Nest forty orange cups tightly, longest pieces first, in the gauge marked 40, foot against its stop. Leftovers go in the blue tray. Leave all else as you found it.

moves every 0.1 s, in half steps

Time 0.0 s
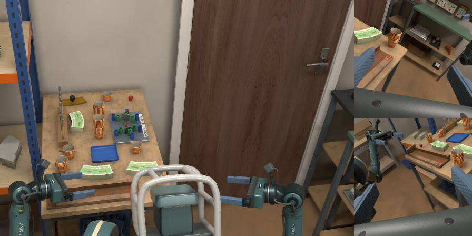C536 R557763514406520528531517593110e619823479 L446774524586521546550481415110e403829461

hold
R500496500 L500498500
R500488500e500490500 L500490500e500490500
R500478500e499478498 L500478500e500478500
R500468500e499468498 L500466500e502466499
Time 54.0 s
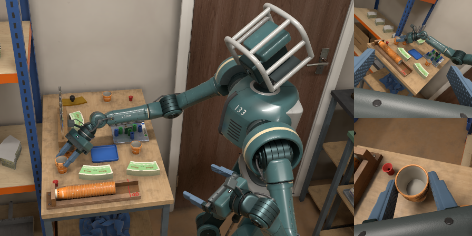C536 R408809584439559446433500575046e512771636 L532723483429521568565481573110e605777461

R501500502500500500497
R500500500500500500496
R499500498500500500509
hold
R500502500500500500497
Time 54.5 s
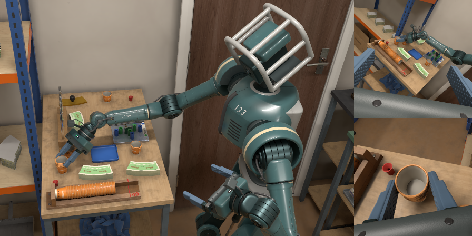C536 R408809584439559446433500575046e512771636 L532723483429521568565481573110e605777461

hold
hold
R500484500502498499509
R503466501505494502500
R506452499512486505497
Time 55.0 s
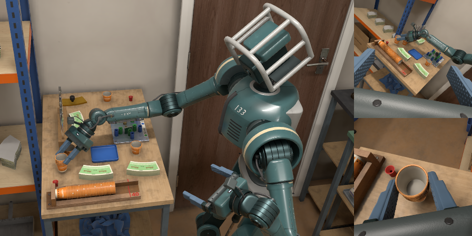C536 R408804584441559446431497572046e512770638 L532723483429521568565481573110e605777461

R512454498519480505509
R519456496523476508500
R527460494524474510500e498494517
R531466494524472510500
R535472492526472509500
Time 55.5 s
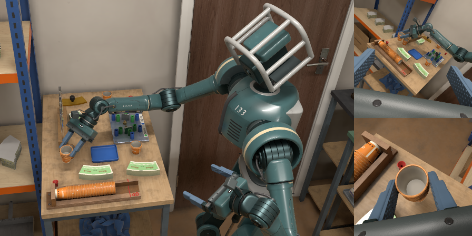C536 R415794583448567447418478552046e510767643 L532723483429521568565481573110e605778461

R536476491526474509500
R539480492526474509500
R541482491526472509500
R542484490526472509500
R542486490526472509500
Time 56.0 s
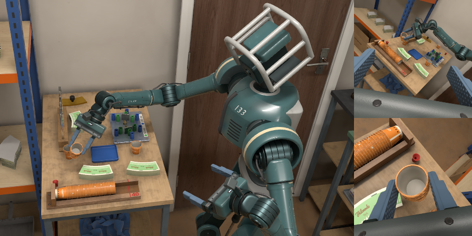C536 R426789580455575452411461523046e510765648 L532723483429521568565481573110e605777461

R542490490526474509500
R542492490524474510500
R542492490524472510500
R545494491526472509500
R544496489526474509500
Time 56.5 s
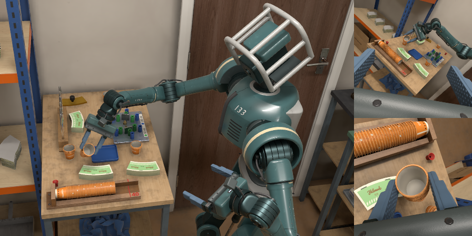C536 R438787577459581459413451491046e510763651 L532723483429521568565481573110e605777461

R544498489526474509500
R544498489525472507500
R545500491525472507500
R542500490526474509500
R542502490526474509500
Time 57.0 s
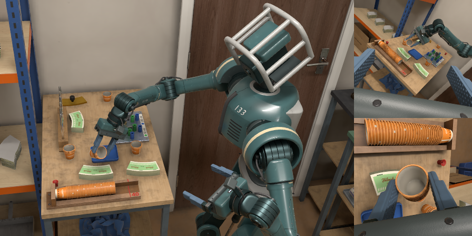C536 R449786574460586469424450459046e509760652 L532723483429521568565481573110e605777461

R544502489526472509500
R544504489526472509500
R541504488526474509500e496498489
R541506488526474509500
R541508488526474509500
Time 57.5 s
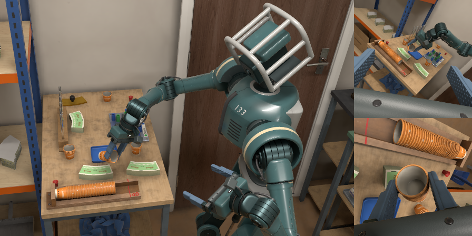C536 R461788571459589480441458431046e508758650 L532723483429521568565481573110e605777461

R540510489526474509500
R538510490526474509500
R538510490526472509500
R537512488526472509500
R537514488526474509500
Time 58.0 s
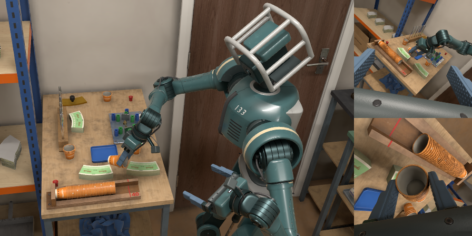C536 R471791568456589490465472411046e506756647 L532723483429521568565481573110e605777461

R534514487526474509500
R533516488526474509500
R530516488526474509500e485476478
R528520489526474509500e484474477
R525522488526472509500e484470472
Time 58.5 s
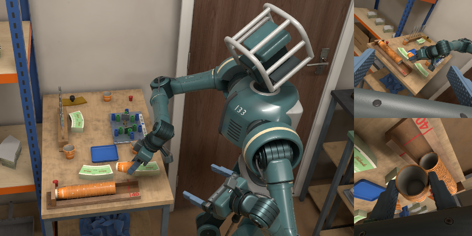C536 R480796565449586499489493401046e503752641 L532723483429521568565481573110e605777461

R524524489526472509500e486470471
R519524489526474509500e489478469
R515530489526474509500e489474465
R507534489526474509500e490474462
R500532491523476508500
